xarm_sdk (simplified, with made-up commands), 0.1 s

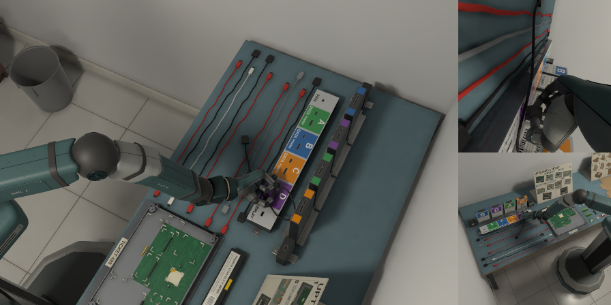R 570 -522 47, 8 -84 -54, 100 5 7, 7, tips 11 32 106, 18 62 109, 7 45 63. Base. Camera 98 -796 1431, 34 30 -89, 55 -83 -7
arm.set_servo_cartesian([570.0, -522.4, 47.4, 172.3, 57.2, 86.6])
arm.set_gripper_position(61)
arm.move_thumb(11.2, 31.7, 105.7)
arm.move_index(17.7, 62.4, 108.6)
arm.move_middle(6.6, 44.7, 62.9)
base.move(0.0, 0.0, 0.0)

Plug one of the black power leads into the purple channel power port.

arm.set_servo_cartesian([570.1, -522.4, 45.2, 172.3, 57.2, 86.6])
arm.set_gripper_position(0)
arm.move_thumb(13.7, 41.6, 100.7)
arm.move_index(20.5, 47.6, 100.7)
arm.move_middle(6.5, 44.7, 63.1)
base.move(0.1, 0.0, 0.0)
